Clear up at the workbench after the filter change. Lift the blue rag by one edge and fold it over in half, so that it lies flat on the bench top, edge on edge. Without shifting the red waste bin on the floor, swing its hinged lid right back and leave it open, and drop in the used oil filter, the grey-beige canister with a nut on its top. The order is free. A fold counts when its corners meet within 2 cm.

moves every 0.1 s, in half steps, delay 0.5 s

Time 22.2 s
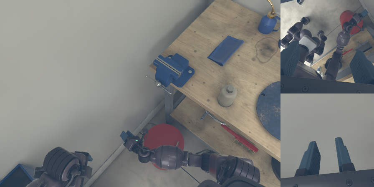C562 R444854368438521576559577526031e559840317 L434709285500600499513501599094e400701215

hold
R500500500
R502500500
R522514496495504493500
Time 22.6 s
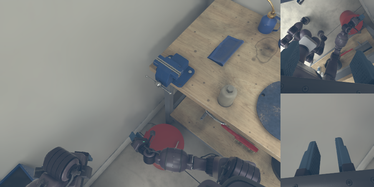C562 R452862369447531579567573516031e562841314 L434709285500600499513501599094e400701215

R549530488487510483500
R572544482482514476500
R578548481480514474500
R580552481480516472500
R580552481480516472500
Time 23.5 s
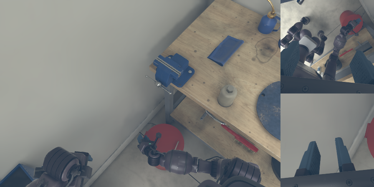C562 R467871366462549578579561500031e571842309 L434709285500600499513501599094e400701215

R578554479478516472500e524498498
R578556481480514472500e522496506
R576554481480516472500e518496504
R576554479480516472500e515496507
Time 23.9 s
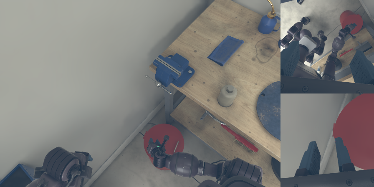C562 R485884362485567573589541481031e576843304 L434709285500600499513501599094e400701215

R568552480480514474500e512498505
R562546483484512478500e508498501
R539528489489508485500
R516510495
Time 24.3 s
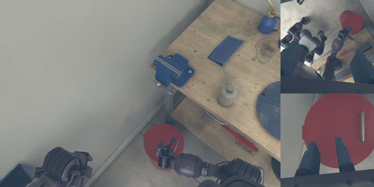C562 R499894358504577564592522469031e581842305 L434709285500600499513501599094e400701215

hold
hold
R500514518
R505528537
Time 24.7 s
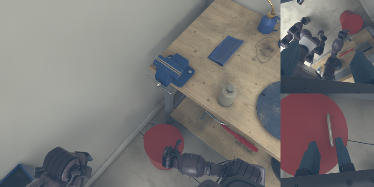C562 R513904355523582553591502458031e583842305 L433709285500600499513501599094e400701215

R508540547
R508542541
R509538533
R508530523
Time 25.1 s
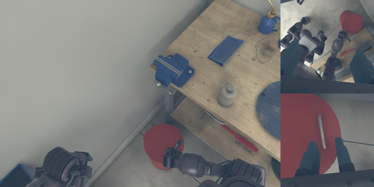C562 R514905355524582552591500458031e582841306 L433709285500600499513501599094e400701215

R507518513
hold
hold
R500500500500500500495
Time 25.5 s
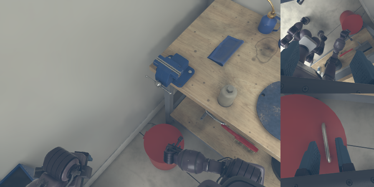C562 R515913363525582552591500458031e579841310 L434709285500600499513501599094e400701215

hold
hold
hold
R498500500500500500495
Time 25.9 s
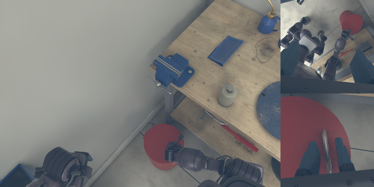C562 R516916366524582552591500458031e578841311 L434709285500600499513501599094e400701215

hold
R500500500500500500495
hold
R500500500500500500495
hold
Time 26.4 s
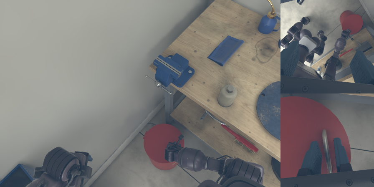C562 R516916366524582552591500458021e578841311 L434709285500600499513501599094e400701215

R500500500500500500497
hold
R502500498500500500497
hold
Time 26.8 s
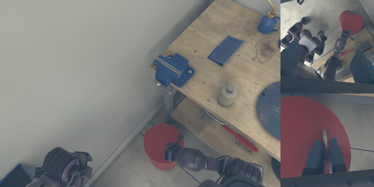C562 R516916366524582552591500458011e578841311 L434709285500600499513501599094e400701215

R500496500
R498486500500502502500
R494468503
R483438509503500506500
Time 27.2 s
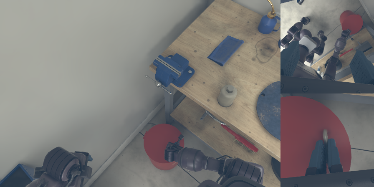C562 R516916366524582552591500458008e578841311 L434709285500600499513501599094e400701215

R471414515505500508500
R460404521507502511505
R450408526507500513500
R441414531507500513500
R433418534505500512500
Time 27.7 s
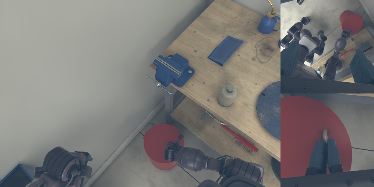C562 R515910366523582552591502458008e580841312 L434709285500600499513501599094e400701215

R424426538499498516500
R420436537490498519500
R414446539484496523500
R410454540478494520500e429490534
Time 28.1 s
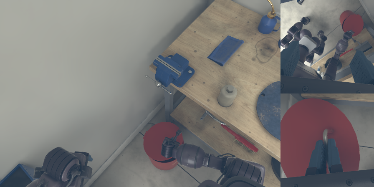C562 R508893370518582555590509458008e580840315 L434709285500600499513501599094e400701215

R406464542473494514500e410484540
R402474542467494505500
R402484542466494501500
R402492540466494499500
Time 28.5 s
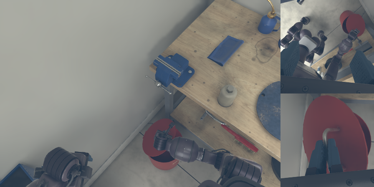C562 R492876377507586551589518458008e570838322 L434709285500600499513501599094e400701215

R406502538466496499500
R410508536466496501500
R425512530472496502500
R444512521480498500510
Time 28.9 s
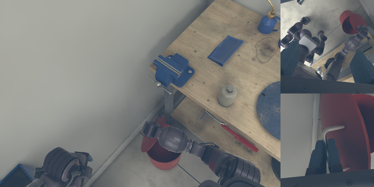C562 R473869386502594533589513457008e550833331 L434709285500600499513501599094e400701215

R467508511488498501509
R484504503
hold
hold
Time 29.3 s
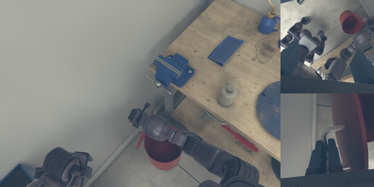C562 R455869394503599512590503456008e527820340 L433710285500600499513501599094e400701215

R498476500
R498450498500500500496
R496426498502500500500
R500422498504500500496
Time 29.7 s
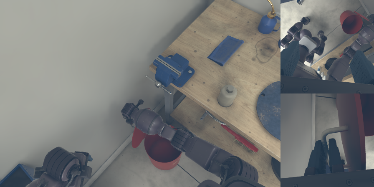C562 R451870395503600507590500457017e521815342 L433709285500600499513501599094e400701215

R511430493514502505500e529524492
R529444487527504508497e554544481
R548470476533504511500e579560471
R561488473535504511500e591560466
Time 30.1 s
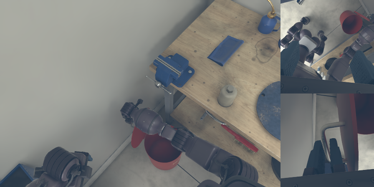C562 R450863395502600507590501457013e522815342 L434709285500600499513501599094e400701215

R561522473535504511500
R548546482537506511500
R527562492531504511500
R506562499523502508500
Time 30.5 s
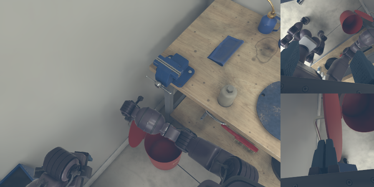C562 R454850392498598520589510456000e532822340 L433709285500600499513501599094e400701215

R485544509
R471522513504502500500
R460506519
R463506515500500500500
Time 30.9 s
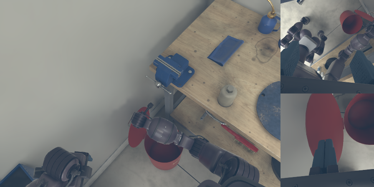C562 R465855388491589544586529458000e549832332 L433709285500600499513501599094e400701215

R469506513
R477504510
R487502507
hold
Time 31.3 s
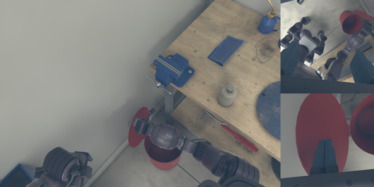C562 R461862390490586551585534460000e545831332 L434709285500600499513501599094e400701215

hold
hold
R515484487
R530468477502500502500
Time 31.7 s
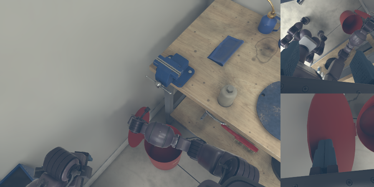C562 R456863393490586551585534460000e540829333 L434709285500600499513501599094e400701215

R538456475511504509500
R540458481521508514500
R544460484529512517500
R543454488531514517500e555524469
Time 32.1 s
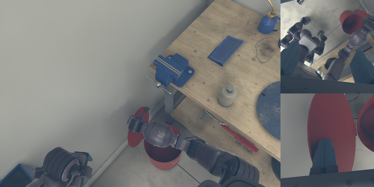C562 R456862392490586550585534460000e541830333 L433709285500600499513501599094e400701215

R549450490533514517500
R553448489533514515500
R558448477535514511500
R559448463536516507500
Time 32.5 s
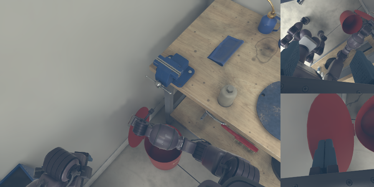C562 R463854388486580559581543461000e552834329 L434709285500600499513501599094e400701215

R563452445536516501500
R562456431534518497515
R561458421533518491500
R562458417531518487532
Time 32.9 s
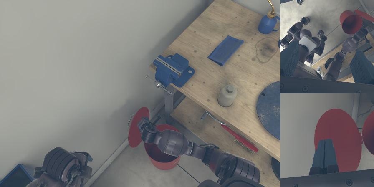C562 R474844385484563576571561465000e564838324 L434709285500600499513501599094e400701215

R567450426528520482500
R574438440526522480534e521512440
R576424462522522478500e508516414
R578416481518524476521e500514410
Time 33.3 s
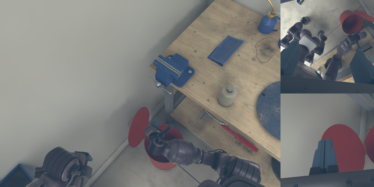C562 R486835373493542591567569473000e573840316 L434709285500600499513501599094e400701215

R576410501516526473500e491506447
R575410511513526471519e483504464
R573410518508528473500e474504482
R568412524504530474515e455504482
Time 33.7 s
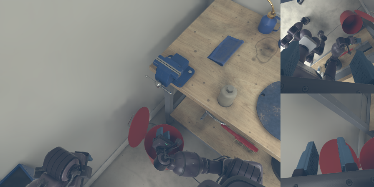C562 R500824359510524597571566477049e578843304 L434709285500600499513501599094e400701215

R564414530502532476500e447502503
R562418530498532478500e444500521
R559420531493532483500e426498520
R556426529489534487500e419494525
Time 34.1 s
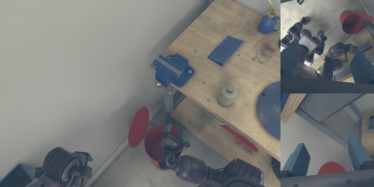C562 R516805359530510595578555470082e575844295 L434709285500600499513501599094e400701215

R552432525487534489500e422488543
R548438524487534491500e418482543
R544446522484534495500e407478534
R540448520482534498500e410470542
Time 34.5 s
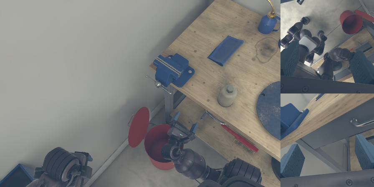C562 R529788365551504586577543453094e563844297 L434709285500600499513501599094e400701215

R539454517480532500500e414466545
R537458517480532502500e416460543
R533462513478530502500e424458543
R531464511478530504500e430454546
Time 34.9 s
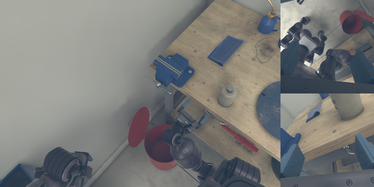C562 R540774371571507571565532431094e545841305 L434709285500600499513501599094e400701215

R533468511479530506500e439454549
R531470511479530506500e440450545
R531476509477530506500e439448537
R530482507477526506500e443450529
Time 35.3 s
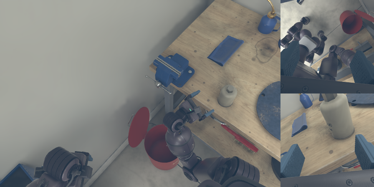C562 R549765374585516550547521414094e528833314 L433709285500600499513501599094e400701215

R518492504486516505500e464468517
R506498503e487486507
hold
hold
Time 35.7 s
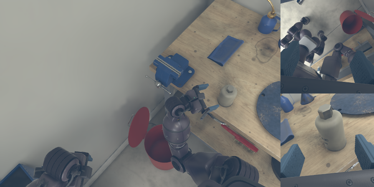C562 R556759376592527528527508404094e515822323 L433709285500600499513501599094e400701215

R525514508
R551530515
R567538518
R567534516
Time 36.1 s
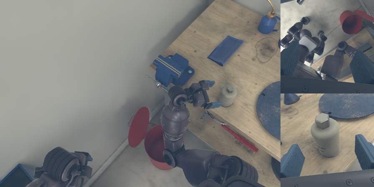C562 R559757377594531516517500401094e511818325 L433709285500600499513501599094e400701215

R559528511
R549522508
R528512504500500500500
hold
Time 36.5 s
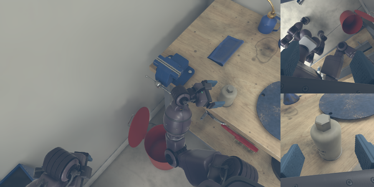C562 R565761379594531516517500401094e516822325 L434709285500600499513501599094e400701215

hold
R498500500500500500460
R500500500500500500460
R500500500500500500460
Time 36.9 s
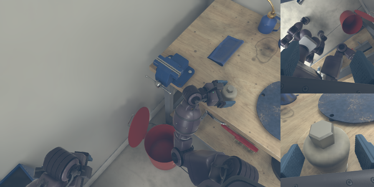C562 R577766382594531516517500401094e522825326 L434709285500600499513501599094e400701215

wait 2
R500500500500500500460
R500500502500500500460
R500500502500500500490
R500500502500500500490
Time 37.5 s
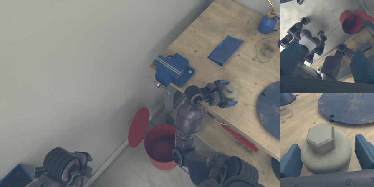C562 R577767382594531516517500401090e522825326 L434709285500600499513501599094e400701215

R500500500500500500490
hold
hold
hold
hold
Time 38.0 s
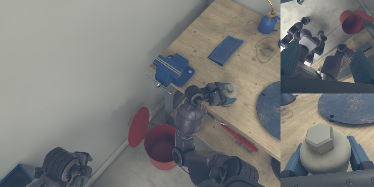C562 R577767382594531516517500401067e522825326 L434709285500600499513501599094e400701215

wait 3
R490476497
R479454492
R461434485506498497500e474470524
R450430476513496491500
R442434471521494486500
R437440468526490482500
R431446464530486481500
R425448459532484481500e498512472
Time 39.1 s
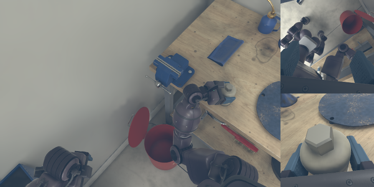C562 R573759380594530517517501401067e518821330 L434709285500600499513501599094e400701215

R417456457532484483500e501516466
R409470458530482483500e502518460
R404502467527480484500e515532447
R408536478525478488500e534546439
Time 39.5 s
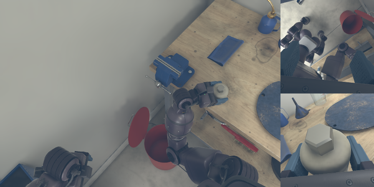C562 R560747373595516527525515404067e514820327 L434709285500600499513501599094e400701215

R418564493523478490500e554552438
R430580502519478492500e565552444
R439590509517476493500e571548448
R447596513514476495500e572542454
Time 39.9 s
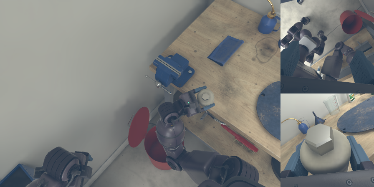C562 R542741365591499540539531413067e515824318 L433709285500600499513501599094e400701215

R452600518512476497500e572536460
R458602520510476499500e567528466
R460602523506476499500e563524469
R462604523504476500500e556518475
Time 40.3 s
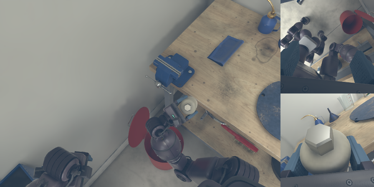C562 R527756365583487554554540426067e527834307 L434709285500600499513501599094e400701215

R466604525502476500500
R468604525500476502500
R470604525496478502500
R468604523494478501500
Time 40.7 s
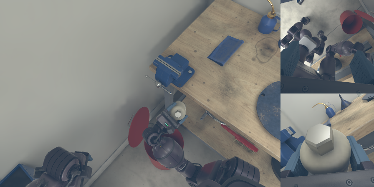C562 R517777369573481566566544439067e541840299 L434709285500600499513501599094e400701215

R470606521492480503500
R470606521490480503500
R472606522486482503500e514502499
R472606520484484505500e508502503
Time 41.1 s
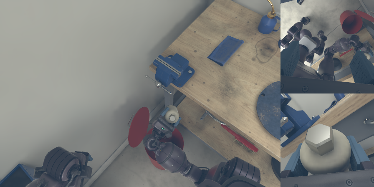C562 R510799374561482577575544451067e550842295 L434709285500600499513501599094e400701215

R472608518482486504500
R473608516478486504500
R475608514474488504500
R477610510472490504500
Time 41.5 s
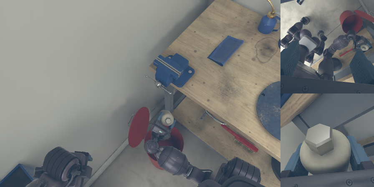C562 R503821379550489586581542459067e554843294 L434709285500600499513501599094e400701215

R480612504470494503500
R482612498468496503500
R491608489464498501500
R502604478462500501500
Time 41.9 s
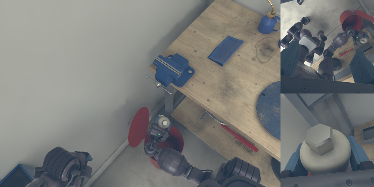C562 R497844383541504591584538461067e553843294 L434709285500600499513501599094e400701215

R511596471462502501500
R513590471462504501500
R512584477462508499500
R512580483462510497500
